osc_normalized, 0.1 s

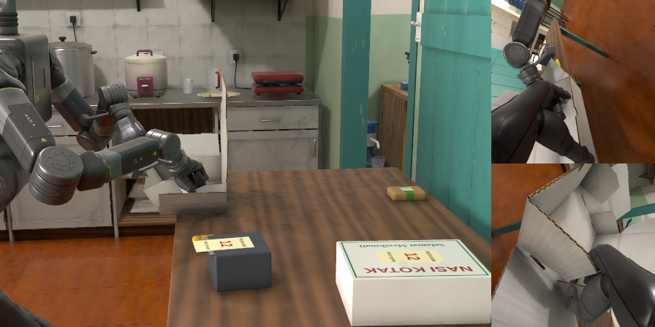R 489 -100 32, 50 -1 -86, 2 100 0, 0, tips 15 33 108, 20 48 105, 7 47 62, -10 43 56, -22 41 51. L 323 27 102, 38 1 -92, -13 99 -4, 71, tips 15 12 123, 15 -104 124, 6 -44 74, -10 -40 66, -22 -39 59. Base. Camera 505 -1779 543, 6 97 -24, 100 -7 -1

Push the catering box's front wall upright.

[0.000, 0.000, 0.000, 0.000, 0.000, 0.000, 1.00, 0.000, 0.000, 0.000, 0.000, 0.000, 0.000, 0.000, 0.000, 0.000, 0.000, 0.000, 0.000, 0.000, 0.000, 0.000, -0.006, -0.032, -0.096, 0.033, -0.087, 0.068, -0.47, 0.000, 0.000, 0.000, 0.000, 0.000, 0.000, 0.000, 0.000, 0.000, 0.000, 0.000, 0.000, 0.000, 0.000, 0.000, 0.000, 0.000, 0.000]
